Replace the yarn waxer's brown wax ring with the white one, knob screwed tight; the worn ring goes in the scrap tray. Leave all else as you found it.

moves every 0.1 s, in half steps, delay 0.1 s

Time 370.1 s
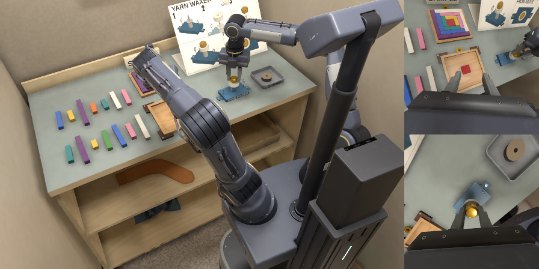C547 R522706517500600500592501462030e596648490 L463681479513581556598480506050e496629379

R502500499500606500500
R502500499500606500500
R502500499500606500500
R502500499500606500500
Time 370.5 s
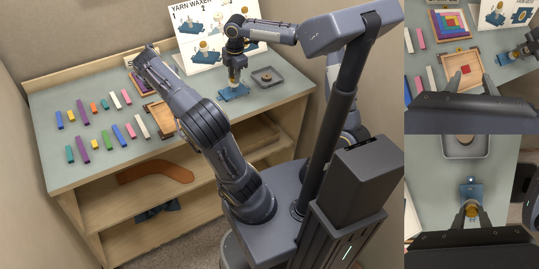C547 R522706517500600500542500409030e594645486 L463681479513582556598480506050e496629379

R502500499500606500500
R502500499501604502500e495494489
R502500499501604502500
R502500499501604502500
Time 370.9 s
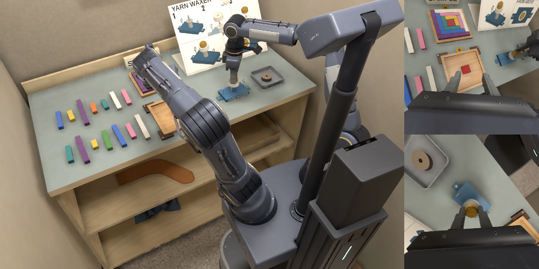C547 R522706517500600500468500405030e593643483 L463681479513582556598480506050e496629379

R502500499500606500500
R502500499500604500500
R502500499500606500500
R502500499501604502500
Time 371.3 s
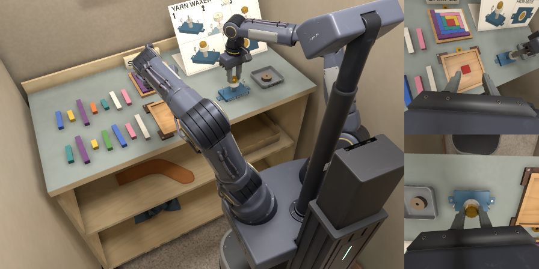C547 R522706517500600500412500453030e591641479 L463681479513582556598480506050e496629379

R502500499501604502500
R503500501501606502500
R503500501498602501500
R503500501500578500500
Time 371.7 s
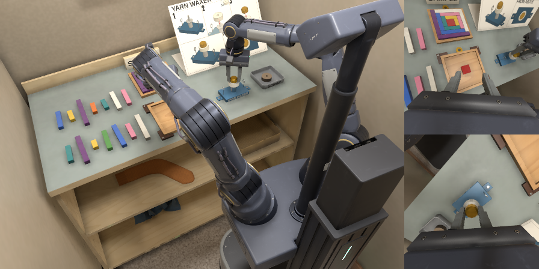C547 R522706517500600501403500525030e588640475 L463681479513581556598480506050e496629379

R502498499500556500500
R502498499501540502500
R502498499501536502500
R502498499501536502500
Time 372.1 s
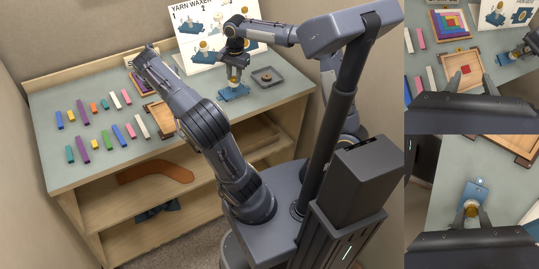C547 R522706517500600500420500561030e586639473 L463681479513582556598480506050e496629379

R502498499500536500500
R502498499500492500500
hold
hold
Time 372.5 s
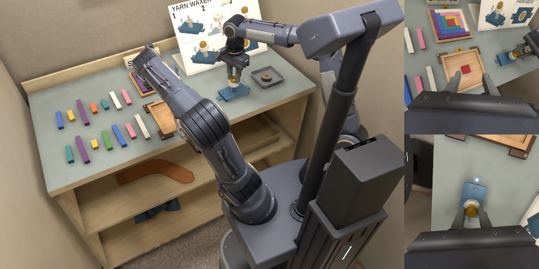C547 R522706517500600500425500566030e586639472 L463681479513581556598480506050e496629379

hold
hold
R502498499500506500500
R502498499500512500500
R502498499500512500500
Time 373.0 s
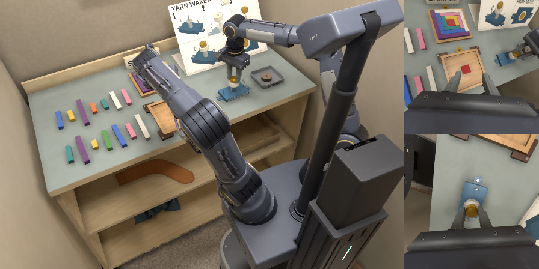C547 R522706517500600500426500567030e586639473 L463681479513581556598480506050e496629379

hold
hold
R502498499500508500500
R502498499500516500500
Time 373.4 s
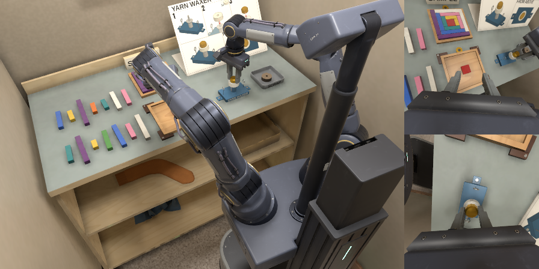C547 R522706517500600500429500570030e586639472 L463681479513581556598480506050e496629379

hold
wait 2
R502498499500502500523
hold
hold
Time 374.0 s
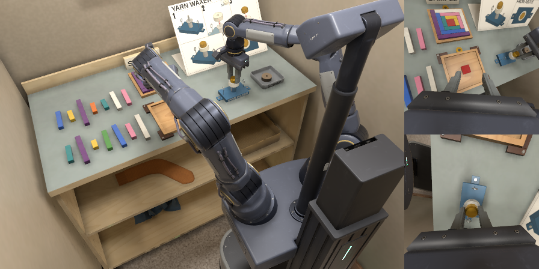C547 R522706517500600500433500574030e586639472 L463681479513581556598480506050e496629379

hold
hold
hold
R503486498
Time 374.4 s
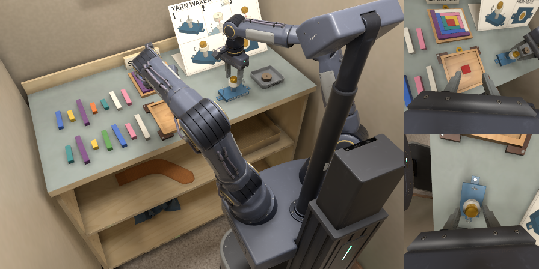C547 R522706517500600500433500575053e585639472 L463681479513581556598480506050e496629379

R503462498
R507442493503500505517
R517436485509500511500
R528436476515500517500
